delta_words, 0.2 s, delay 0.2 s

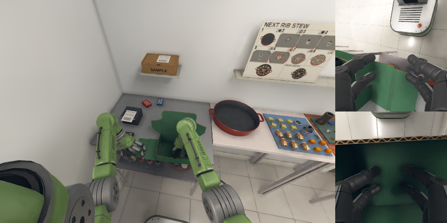R 88 739 374, 0 100 1, -99 0 16, 35, tips 18 -25 147, 18 26 146, -18 25 146, -18 -26 147. L -163 686 324, 46 84 -27, -88 48 1, 54, tips 18 35 147, 18 -35 147, -18 -35 147, -18 35 147. Base. Camera 757, 0 72 70, 100 0 0

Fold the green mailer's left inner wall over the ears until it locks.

R right 1 down 16 near 3 tipnear 1 open 12t500496501i500508502m500504501r500499501 L left 8 down 60 away 7 tipaway 2 tipright 1 open 1t500500500i500500500m500500500r500500500 B500500500
